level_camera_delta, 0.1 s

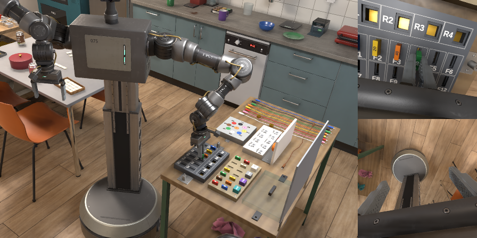R -512 814 1364, 0 100 0, -100 0 9, 110. L 175 1125 1396, 12 99 -9, -58 -1 -82, 8. Base. Camera 1169, 3 55 83, 100 -6 0

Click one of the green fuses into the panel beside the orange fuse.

R499500500 L499505499500500500492 B500500500
